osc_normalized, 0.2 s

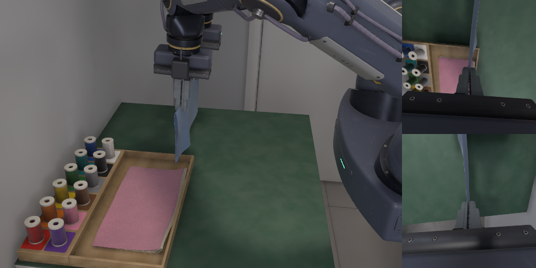R 510 -176 160, 5 0 -100, 100 0 5, 2. L 513 -5 160, 6 0 -100, -100 0 -6, 2. Base. Camera 365 810 570, 11 -86 -50, -99 -13 1

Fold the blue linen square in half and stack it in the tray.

[-0.139, 0.139, -0.003, 0.000, 0.018, -0.001, 1.00, -0.139, 0.141, -0.003, 0.004, 0.012, 0.000, 1.00, 0.000, 0.000, 0.000]
